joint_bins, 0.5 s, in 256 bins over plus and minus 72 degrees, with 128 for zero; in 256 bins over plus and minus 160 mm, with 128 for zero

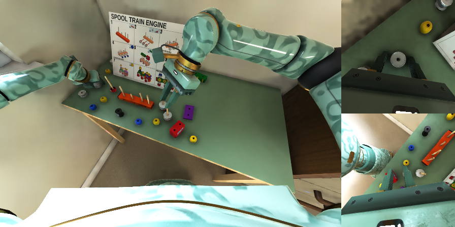R joints 97 26 -80 108 -101 90 -67, 423 11 178, -25 43 -87, 87 50 0, 27. L joints 88 53 -93 76 -136 59 36, 672 415 16, 48 13 -87, 27 -96 1, 58. Torso joints 211. Base. Camera 191 -1 488, 51 -1 -86, -1 -100 0

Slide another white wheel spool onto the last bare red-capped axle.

128 128 128 128 128 128 128 62 128 128 128 127 128 128 128 63 128 128 128 128
